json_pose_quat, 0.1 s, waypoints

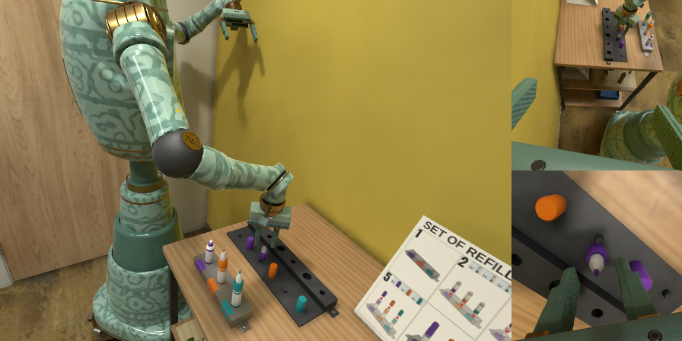R 364 -381 69, 0 0 -100, -96 29 0, 36. L 361 243 564, 16 -75 -64, -98 -18 -3, 110. Base. Camera 121 -985 636, 26 85 -46, 97 -23 12
{"right": {"position": [0.364, -0.381, 0.069], "rotation": [0.002, -0.594, 0.804, 0.000], "gripper": 0.036}, "left": {"position": [0.361, 0.243, 0.564], "rotation": [0.259, 0.693, -0.584, 0.334], "gripper": 0.110}, "base": [0.000, 0.000, 0.000]}

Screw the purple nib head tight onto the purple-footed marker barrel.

{"right": {"position": [0.364, -0.382, 0.041], "rotation": [0.003, -0.592, 0.806, -0.002]}, "left": {"position": [0.361, 0.243, 0.563], "rotation": [0.257, 0.696, -0.580, 0.335]}}
